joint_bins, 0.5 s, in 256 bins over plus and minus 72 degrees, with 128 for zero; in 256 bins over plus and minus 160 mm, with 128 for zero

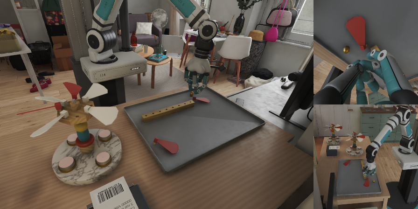R joints -33 23 104 -7 57 132, 497 256 71, 0 -12 -99, -8 -99 12, 25, tips 0 29 98, 17 -6 147, 5 -15 115, -4 -17 113, -18 -6 146. Torso joints 580. Base. Camera 959 -258 431, -68 47 -56, 55 83 3

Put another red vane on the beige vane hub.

124 134 123 122 131 179 50 128 128 128 128 128 128 128 128 128 128 128 128 128 128 128 128 128 128 128
